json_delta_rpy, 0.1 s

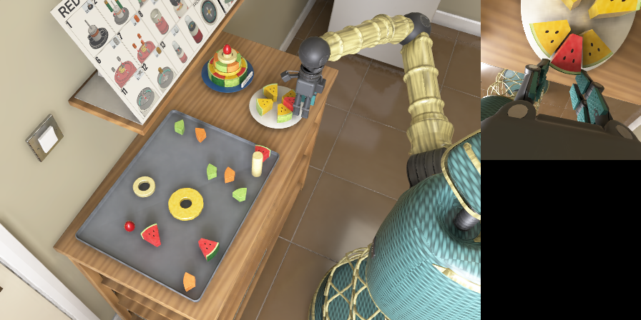R 478 -389 925, -1 0 -100, -21 -98 1, 49. Camera 481 570 2036, 11 -53 -84, -97 -22 1

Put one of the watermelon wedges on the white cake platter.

{"arm": {"position": {"x": -0.1, "y": 0.4, "z": -2.5}, "grip": 0.42}}
